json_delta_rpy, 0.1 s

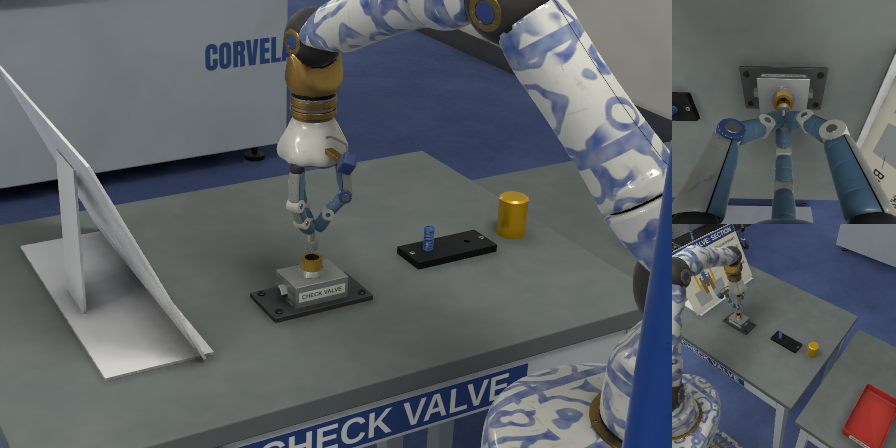R 560 163 118, 0 -1 -100, 49 87 -1, 4, tips 0 -9 146, 8 4 146, -10 5 146. Base. Camera -631 808 738, 79 -45 -42, -49 -87 3

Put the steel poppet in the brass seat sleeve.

{"arm": {"position": {"x": -0.1, "y": 0.4, "z": -4.4}, "grip": 0.00}}
